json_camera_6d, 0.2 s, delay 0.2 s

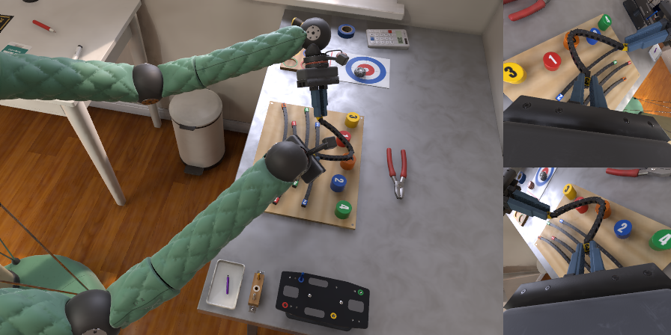R 156 -28 1034, 40 -8 91, 60 78 -20, 11. L 191 -153 1124, 10 98 17, -86 17 -47, 11. Camera 935, 1 -58 -82
{"right": {"position": [0.156, -0.028, 1.034], "rotation": [0.691, -0.627, -0.361, 0.600, 0.775, -0.199], "gripper": 0.011}, "left": {"position": [0.191, -0.153, 1.124], "rotation": [0.492, 0.097, -0.865, -0.864, 0.174, -0.473], "gripper": 0.011}}

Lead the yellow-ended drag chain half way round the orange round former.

{"right": {"position": [0.199, -0.031, 1.036], "rotation": [0.701, -0.609, -0.371, 0.562, 0.792, -0.238], "gripper": 0.000}, "left": {"position": [0.227, -0.135, 1.110], "rotation": [0.520, 0.090, -0.849, -0.841, 0.225, -0.491], "gripper": 0.000}}
